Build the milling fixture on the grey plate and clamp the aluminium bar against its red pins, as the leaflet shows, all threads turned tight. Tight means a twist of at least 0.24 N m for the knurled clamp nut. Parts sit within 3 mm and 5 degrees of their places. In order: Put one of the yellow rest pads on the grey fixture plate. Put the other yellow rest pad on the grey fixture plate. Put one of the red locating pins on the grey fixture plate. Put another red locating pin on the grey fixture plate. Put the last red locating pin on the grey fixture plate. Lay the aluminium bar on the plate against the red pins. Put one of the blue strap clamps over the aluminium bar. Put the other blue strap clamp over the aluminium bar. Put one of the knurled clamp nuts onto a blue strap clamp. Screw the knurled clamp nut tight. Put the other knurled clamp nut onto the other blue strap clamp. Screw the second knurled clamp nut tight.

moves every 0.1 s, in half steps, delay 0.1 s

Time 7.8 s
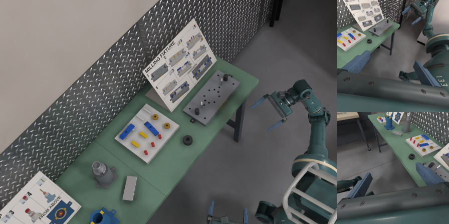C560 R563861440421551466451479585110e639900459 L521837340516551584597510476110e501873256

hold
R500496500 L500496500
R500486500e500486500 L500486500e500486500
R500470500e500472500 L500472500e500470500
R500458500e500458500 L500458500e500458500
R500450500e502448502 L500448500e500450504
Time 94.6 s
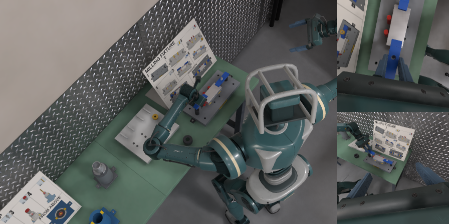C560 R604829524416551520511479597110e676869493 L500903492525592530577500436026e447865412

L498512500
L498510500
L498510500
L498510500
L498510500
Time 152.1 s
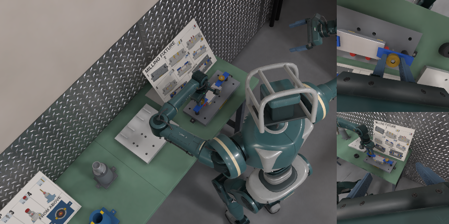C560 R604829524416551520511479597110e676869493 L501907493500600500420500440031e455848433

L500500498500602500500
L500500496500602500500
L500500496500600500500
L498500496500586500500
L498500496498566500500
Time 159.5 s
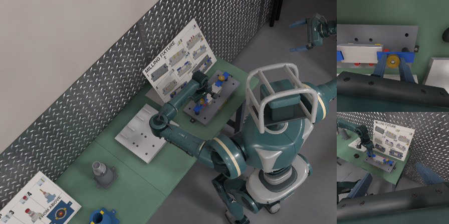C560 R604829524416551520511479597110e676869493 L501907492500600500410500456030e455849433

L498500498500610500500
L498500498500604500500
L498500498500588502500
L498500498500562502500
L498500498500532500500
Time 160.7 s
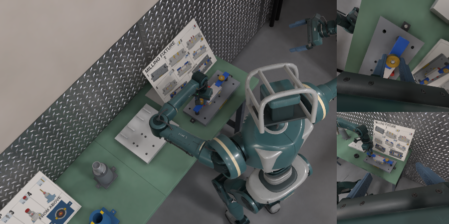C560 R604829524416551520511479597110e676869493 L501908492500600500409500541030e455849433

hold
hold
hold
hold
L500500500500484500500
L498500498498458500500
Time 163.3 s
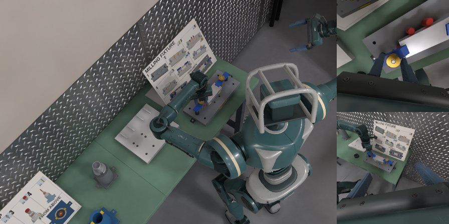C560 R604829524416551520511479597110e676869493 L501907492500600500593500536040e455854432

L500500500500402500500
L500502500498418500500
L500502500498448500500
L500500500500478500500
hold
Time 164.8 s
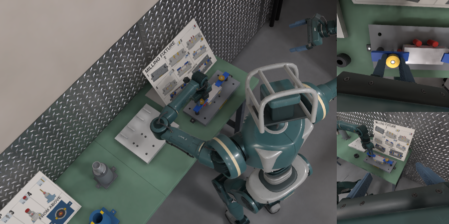C560 R604829524416551520511479597110e676869493 L501908493500600500588500548031e455855432

L498500498500610500500e498488500
L498500498500612500500
L498500498500612500500
L498500498500610500500
L498500498500610500500
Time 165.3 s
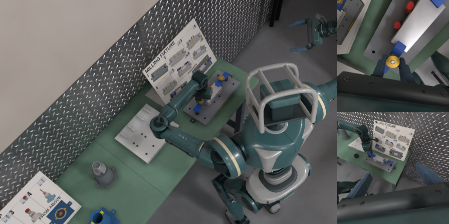C560 R604829524416551520511479597110e676869493 L501908493500600500587500451031e455853433

L498500498500612500500
L498500498500612500500
L498500498500612500500
L498500498500612502500
L498500498500610502500
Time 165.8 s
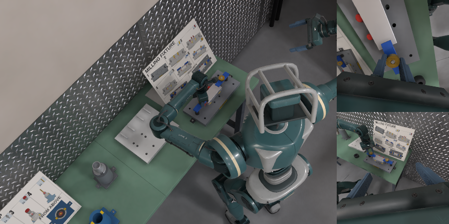C560 R604829524416551520511479597110e676869493 L501908492500600500504500400031e455852433

L498500498500610500500
L498500498500612500500
L498500498500612500500
L498500498500612500500
L498500498500610500500e498490498
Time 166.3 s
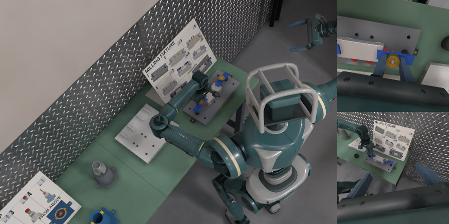C560 R604829524416551520511479597110e676869493 L501908492500600500417500444031e455851433

L498500498500610500500
L498500498500612500500
L498500498500600500500
L498500498500582500500
L498500498500554500500
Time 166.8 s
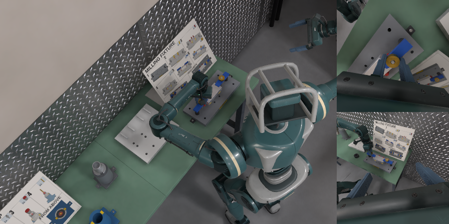C560 R604829524416551520511479597110e675869493 L501908492500600500405500531031e455849433

L498498498500526500500
hold
hold
L498498498500500500510
hold
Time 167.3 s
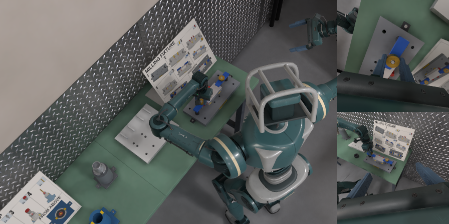C560 R604829524416551520511479597110e675869493 L501908492500600500409500542037e455849433

L500500500
hold
L500500502500494500500
L500500500500470500500
L500500500500444500500
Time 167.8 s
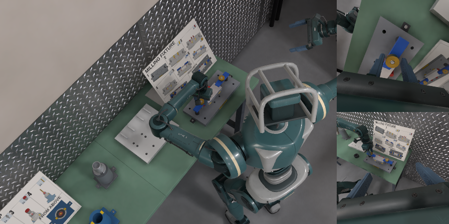C560 R604829524416551520511479597110e675869493 L501908492500600500404500527041e455849433

L500500500500418500500
L500500500500398500500
L502500500498392500500
L502500500498390500500e502498504
L500500500500390500500
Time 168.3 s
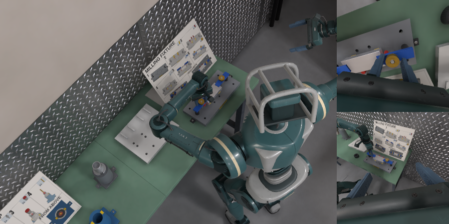C560 R604829524416551520511479597110e676869493 L501908492500600500415500447041e455850433

L498500498500390500500
L500498498500392500500
L500500500500392500500
L500500502500390500500
L500502500500390500500
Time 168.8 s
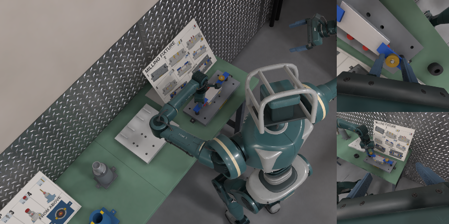C560 R604829524416551520511479597110e676869493 L501908492500600499511499401041e455851433

L500502500500390500500
L500500500500390500500
L500500500500390500500
L500500500500390502500
L500500500500392502500
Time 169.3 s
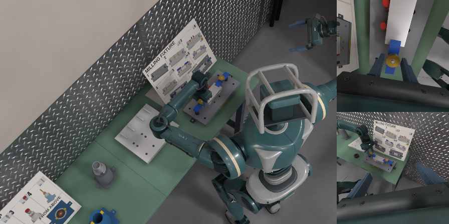C560 R604829524416551520511479597110e676869493 L501908492500600500585500448041e455853433

L500500500500392500500
L500500500500390500500
L500500500500390500500
L500500500500390500500
L500500500500394500500
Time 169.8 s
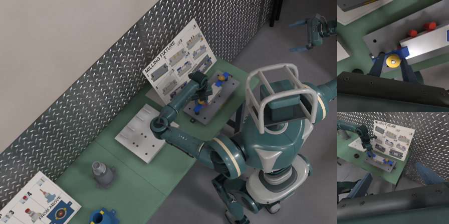C560 R604829524416551520511479597110e676869493 L501908492500600500589500545041e455855433

L500500500500410500500
L500500500500434500500e500498500
L500500500500464500500
hold
hold
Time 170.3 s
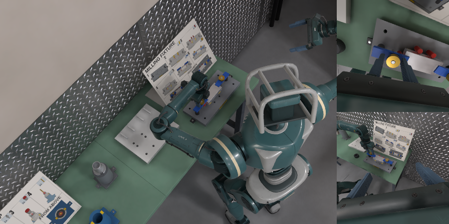C560 R604829523416551520511479597110e676869493 L501908492500600500556500583041e455855432

L500500500500500500479
hold
hold
hold
L500500498500506500500
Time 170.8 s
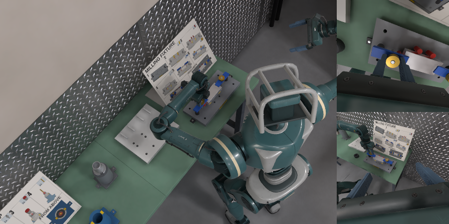C560 R604829524416551520511479597110e676869493 L501908493501600501556499583031e455855432

L500500498500530502500
L500500498500558502500
L500500498500584500500
L500500498498602500500
L500500498498610500500
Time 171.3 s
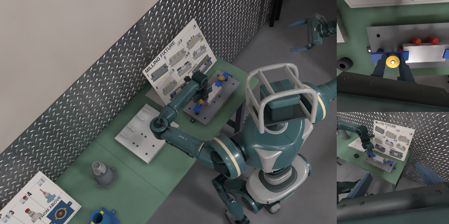C560 R604829524416551520511479597110e676869493 L501908493500600500592500539031e455854433

L498500498500612500500
L498500498500612500500
L498500498500610500500
L498500498500610500500
L498500498500612502500
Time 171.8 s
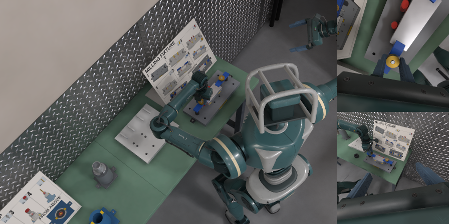C560 R604829524416551520511479597110e676869493 L501908493501600500575500434031e455853433

L498500498500612502500
L498500498500612500500
L498500498500612500500e500488502
L498500498500610500500
L498500498500610500500
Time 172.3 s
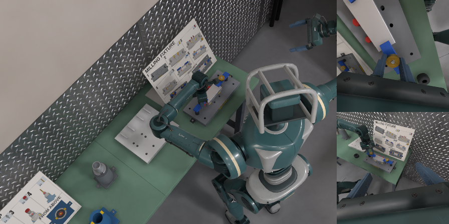C560 R604829524416551520511479597110e676869493 L502908492500600500494500400031e455851433

L498500498500612500500
L498500498500612500500
L498500498500610500500
L498500500502610500500
L498500500502612500500
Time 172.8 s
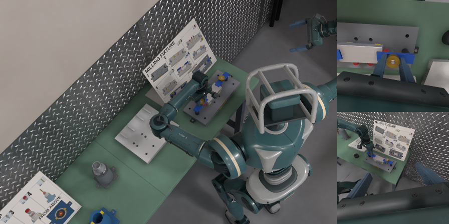C560 R604829524416551520511479597110e676869493 L501908492500600500412500452031e455850433

L498500500500612500500
L498500500500606500500
L498500500500590500500e498490498
L498500500500568500500
L498500500500536500500
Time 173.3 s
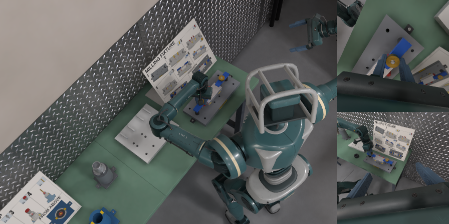C560 R604829524416551520511479597110e676869493 L501908492500600500407500537031e455849433

L498500500500512500500
hold
hold
L498500500500498500510
L498500500500498500509
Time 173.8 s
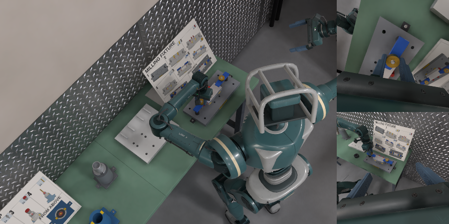C560 R604829524416551520511479597110e676869493 L501908492500600500409500542031e455849433

hold
hold
L502500500500494500500
L502500500500470500500
L502500500500442500500
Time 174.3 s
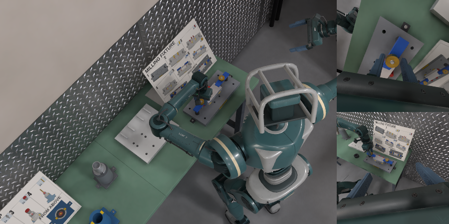C560 R604829524416551520511479597110e676869493 L501908492500600500406500533040e455849433

L500500500500416500500
L500500500500400500500
L500500500500392500500
L500500500500390500500
L500500500500390500500
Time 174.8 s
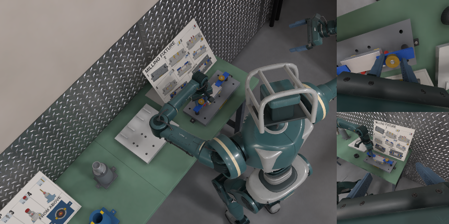C560 R604829524416551520511479597110e676869493 L501908492500600500416500446040e455850433

L500500500500392500500
L500500500500392500500
L500500500500390500500
L500500500500390500500
L500500500500390500500e498498498
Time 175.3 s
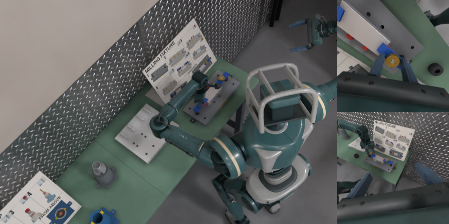C560 R604829524416551520511479597110e676869493 L501908492500600500501500400040e455852433

L500500500500390500500
L500500500500390500500
L500500500500392500500
L500500500500392500500
L500500498500390500500
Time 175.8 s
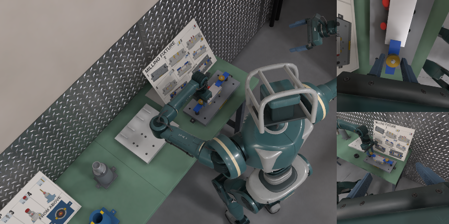C560 R604829524416551520511479597110e676869493 L501908492500600500590500457040e455853433

L500500498500390500500
L500500500500390500500
L500500502500390500500
L500502500500390500500
L500500500500396500500
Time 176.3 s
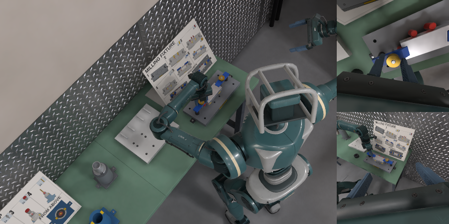C560 R604829524416551520511479597110e676869493 L501908492500600501584499554040e455855432

L500500500498412500500
L500500500498432500500
L500500500500462502500
L500500500
hold
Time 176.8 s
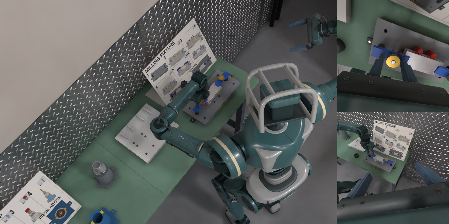C560 R604829524416551520511479597110e676869493 L501908492500600500556500583040e455856432

L500500500500500500480
hold
hold
hold
L498500498500508500500
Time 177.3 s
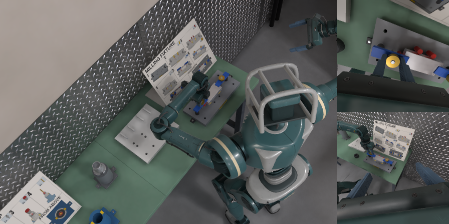C560 R604829524416551520511479597110e676869493 L501908492500600500556500583031e456856433

L498500498500530500500
L498500498500556500500
L498500498500584500500
L498500498500602500500
L498500498500610500500
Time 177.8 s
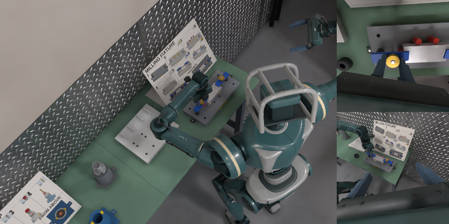C560 R604829524416551520511479597110e676869493 L501908492500600501592500539030e455855433

L498500498500610500500e498486500
L498500498500610500500
L498500498500612500500
L498500498498612500500
L498500498498610500500
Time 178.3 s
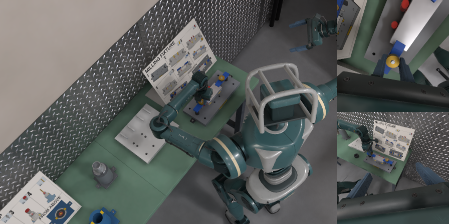C560 R604829524416551520511479597110e676869493 L501908492500600500582500442030e455852433

L498500498500610500500
L498500498500612500500
L498500498500612500500
L500500498500610500500
L500500498500610500500
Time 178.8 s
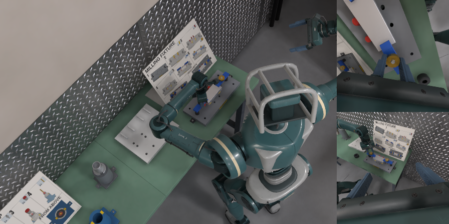C560 R604829524416551520511479597110e676869493 L501908492500600500494500400030e455851433

L500500498500612500500
L500500498500612500500
L500500498500610500500
L500500498500610500500
L500500498500610500500e498490498
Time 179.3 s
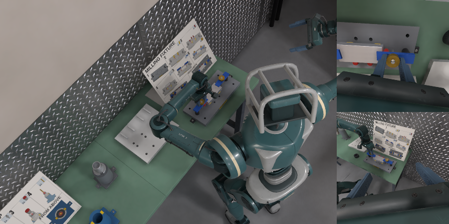C560 R604829524416551520511479597110e676869493 L501908493500600500412500452030e455851433

L500500498500610500500
L498500498500608500500
L498500498500592500500
L498500498500570500500
L498500498500538500500
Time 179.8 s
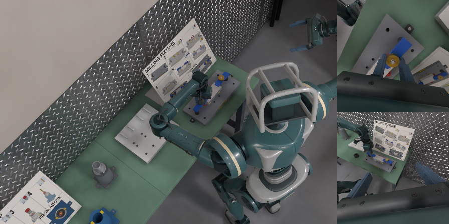C560 R604829524416551520511479597110e675869493 L501908493500600500407500536030e455849433

hold
hold
L498500498500500500510
hold
hold
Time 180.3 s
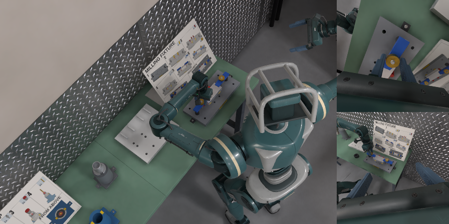C560 R604829523416551520511479597110e675869493 L501908492500600500409500541040e455849433

hold
hold
L500500500500484500500
L500500500500458500500
L500500500500428500500
L500500500500406500500
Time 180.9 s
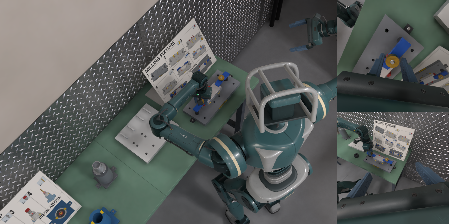C560 R604829524416551520511479597110e675869493 L501908492500600500401500513040e455849433

L500500500500394500500
L500500500500390500500
L500500500500390500500
L500500498500392500500e498498498
L500500498500392500500
